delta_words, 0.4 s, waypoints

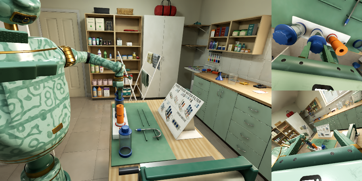R -173 20 247, 62 7 78, 71 36 -60, 110. L -113 387 980, 0 100 1, 23 1 -97, 39. Base. Camera 608, 1 33 94, 100 -2 0

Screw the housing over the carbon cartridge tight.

R left 1 near 1 tipaway 0 L left 2 down 1 near 1 tipaway 1 cw 28 tipleft 1 close 10 B500499500
